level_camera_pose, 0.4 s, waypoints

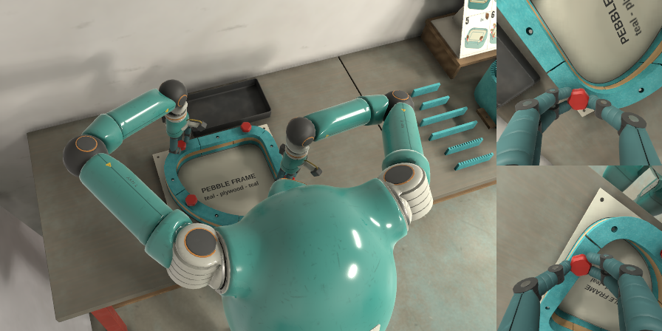R 168 1225 691, 0 100 0, -59 0 -81, 22, tips 0 -20 145, 12 19 147, -12 20 146. L -152 1225 800, 0 100 0, -27 0 -96, 22, tips 0 20 145, 12 -18 146, -12 -19 147. Base. Camera 1325, 3 86 51, 100 -4 0
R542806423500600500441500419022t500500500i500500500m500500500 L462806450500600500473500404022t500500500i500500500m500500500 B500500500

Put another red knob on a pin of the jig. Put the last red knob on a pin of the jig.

R542806423500600500426500432007t500522491i500484494m500485495 L462806449500600500454500411008t500479491i500515494m500518493
